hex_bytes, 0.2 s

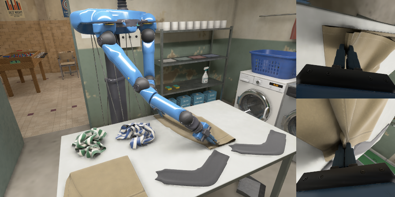R 346 611 796, 72 69 1, 59 -62 53, 6. L 85 607 1122, 37 93 6, 84 -36 40, 11. Base. Camera 1476, -1 39 92, 100 3 0

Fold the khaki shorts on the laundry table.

8008008007F7807809F368077D281C7EC817811F10800800800
